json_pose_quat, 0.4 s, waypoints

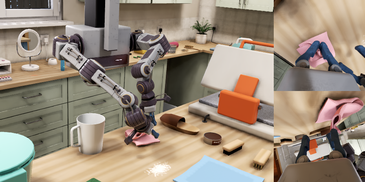R 477 -59 82, -29 71 -64, -95 -30 10, 57. L 416 25 82, 20 19 -96, 70 -72 0, 0. Base. Camera 1371 -933 671, -71 63 -31, 65 76 6
{"right": {"position": [0.477, -0.059, 0.082], "rotation": [0.211, -0.718, 0.553, 0.365], "gripper": 0.057}, "left": {"position": [0.416, 0.025, 0.082], "rotation": [0.051, -0.918, -0.372, -0.128], "gripper": 0.000}, "base": [0.000, 0.000, 0.000]}

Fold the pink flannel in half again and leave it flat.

{"right": {"position": [0.438, -0.060, 0.087], "rotation": [0.069, -0.704, 0.541, 0.455], "gripper": 0.055}, "left": {"gripper": 0.001}}
